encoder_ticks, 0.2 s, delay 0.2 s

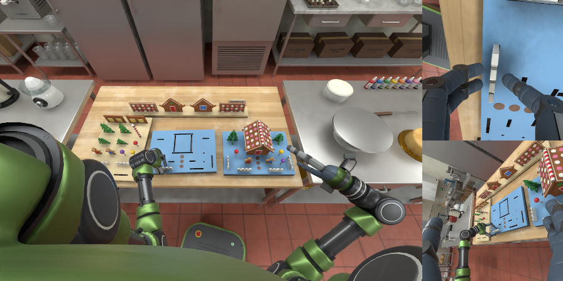R joints 38 -12 128 112 -101 92, 416 -192 1268, 57 74 -36, 22 -56 -80, 126, tips 0 -75 146, 12 74 147, -12 74 147. L joints 33 -15 102 21 -55 159, 385 355 896, -1 -17 -98, 96 27 -5, 23, tips 0 21 145, 12 -19 146, -12 -20 146. Torso joints 805. Base. Camera 97 18 1795, 50 13 -86, 26 -97 0
2482,1917,3510,3320,895,3094,126,0,-75,146,12,74,147,-12,74,147,2424,1883,3205,2292,1424,3859,23,0,21,145,12,-19,146,-12,-20,146,805,0,0,2048

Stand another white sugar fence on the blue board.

2481,1917,3510,3320,895,3094,126,0,-75,146,12,74,147,-12,74,147,2468,1894,3268,2295,1340,3842,23,0,22,145,12,-20,146,-12,-20,146,805,0,0,2048
